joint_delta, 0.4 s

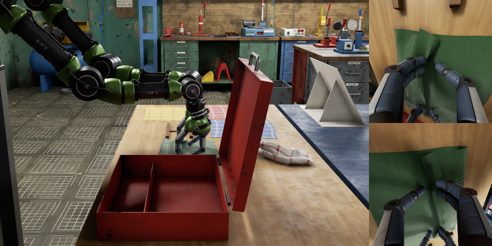R joints -13 37 54 -4 -72 -167, 648 -89 23, -37 0 -93, -93 0 37, 20, tips 0 -19 145, 12 18 146, -12 19 147. L joints -14 37 53 -5 -72 -165, 648 74 23, -37 0 -93, 93 0 -37, 19, tips 0 18 145, 12 -17 146, -12 -19 147. Torso joints 680. Base. Camera 671 -1552 545, -2 96 -27, 100 2 0

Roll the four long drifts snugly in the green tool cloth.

R500499504497504501482t500507498i500495499m500494499 L500501501498503500501t500501500i500500500m500501500 B500500500
